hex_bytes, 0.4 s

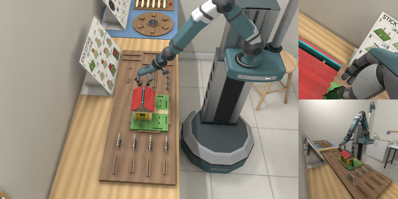R -22 1127 1058, -8 98 -20, -99 -6 11, 16, tips 15 31 124, 21 62 126, 4 63 125. Base. Camera 1258, 1 76 65, 100 -1 0

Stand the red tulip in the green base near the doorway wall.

7AA61E6D16887786A4D55800800800800800800800800800800800800
